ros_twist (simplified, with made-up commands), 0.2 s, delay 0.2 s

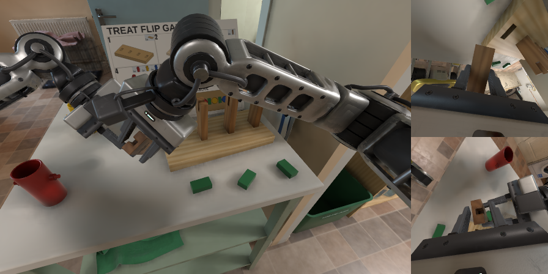R 371 99 142, 15 57 -81, 48 68 56, 42. L 412 107 113, -24 -60 -76, 56 -73 40, 39. Base. Camera 124 -7 376, 74 -6 -67, -9 -100 0

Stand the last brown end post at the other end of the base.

right_twist: {linear: {x: 0.000, y: 0.002, z: -0.002}, angular: {x: 0.00, y: 0.00, z: 0.00}}
right_gripper: {position: 0.008}
left_twist: {linear: {x: 0.000, y: 0.000, z: 0.000}, angular: {x: 0.00, y: 0.00, z: 0.00}}
left_gripper: {position: 0.028}
cmd_vel: {linear: {x: 0.000, y: 0.000}, angular: {z: 0.00}}
